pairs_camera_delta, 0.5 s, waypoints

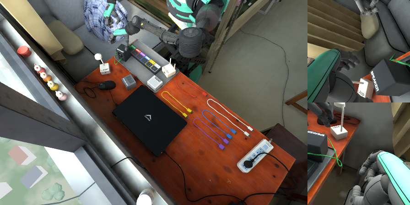R -271 -535 1088, 29 62 73, -71 65 -27, 14, tips 18 26 106, 17 68 107, 7 43 74, -10 41 66, -21 39 59. L -214 -363 976, -29 61 73, 85 52 -10, 82, tips 15 2 125, 21 -95 126, 4 -95 125, -12 -96 122, -28 -97 106. Base. Camera 878, -3 -41 -91

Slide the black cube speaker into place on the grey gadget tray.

R: position x=+0 y=+0 z=+0 grip=+1 thumb thumb_x=+0 thumb_y=+1 thumb_z=+0 index index_x=+0 index_y=+0 index_z=+0 middle middle_x=+0 middle_y=+0 middle_z=+0 ring ring_x=+0 ring_y=+0 ring_z=+0 little little_x=+1 little_y=+0 little_z=+0 | L: position x=+11 y=-27 z=+11 rotation rx=+14.1 ry=+18.2 rz=-5.3 grip=-1 thumb thumb_x=+0 thumb_y=-1 thumb_z=+0 index index_x=+0 index_y=+0 index_z=+0 middle middle_x=+0 middle_y=+0 middle_z=+0 ring ring_x=+0 ring_y=+0 ring_z=+0 little little_x=+0 little_y=+1 little_z=+0 | base forward=+0 left=+0 turn_left=+0.0
